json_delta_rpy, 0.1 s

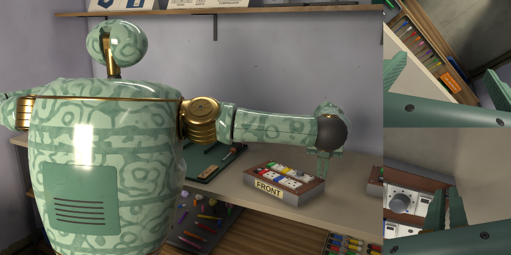R 390 -611 70, 0 0 -100, -17 -99 0, 8. L 438 351 126, -1 0 -100, -37 93 0, 110. Base. Camera -736 -374 595, 93 18 -31, 18 -98 -2

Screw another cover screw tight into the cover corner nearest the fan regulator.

{"right": {"position": {"x": 0.3, "y": 0.0, "z": -1.8}, "grip": 0.00}}
